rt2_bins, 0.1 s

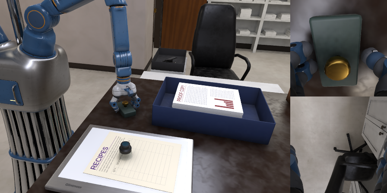R 446 34 288, 0 0 -100, 0 100 0, 115, tips 0 -72 116, 15 70 117, -15 70 117. L 98 564 32, 7 5 -100, 65 -76 0, 63, tips 0 43 116, 16 -44 118, -16 -43 117. Camera 958 825 559, -87 -17 -47, -20 98 2

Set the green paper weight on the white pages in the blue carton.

0 128 128 128 128 128 128 0 128 128 128 128 128 128 128 128 128 128 128 127 128 128 128 134 128 127 128 128 129 128 128 129 128
